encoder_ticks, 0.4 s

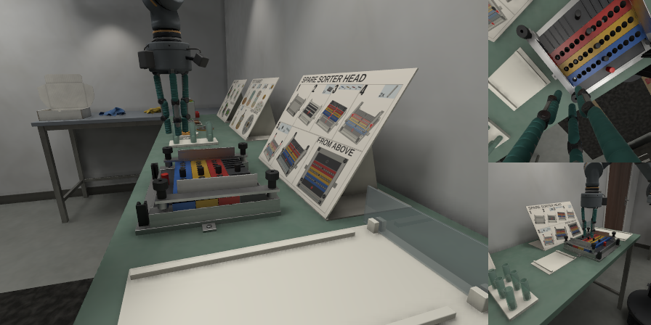R joints 12 -16 40 85 -18 64 -142, 637 -7 139, 1 0 -100, -78 -62 -1, 34. Torso joints 813. Base. Camera 76 -396 248, 90 33 -30, 34 -94 -2
2188,1865,2503,3013,1846,2776,433,34,813,0,0,2048

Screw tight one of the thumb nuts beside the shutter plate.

2188,1865,2504,3013,1848,2776,432,34,813,-16,-11,2075
